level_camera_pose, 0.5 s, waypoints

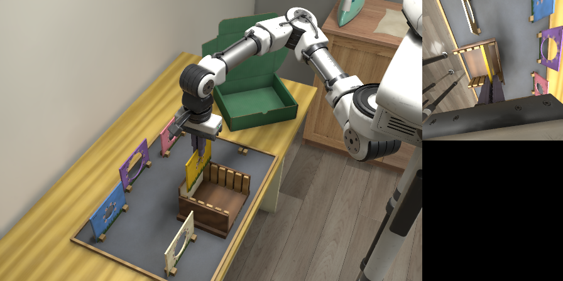R -30 829 832, 0 100 0, -90 0 43, 4. Base. Camera 1052, 0 69 72, 100 0 0
R493707458500600500410500543004 B500500500

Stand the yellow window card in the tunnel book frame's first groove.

R493720458500600500410500543000
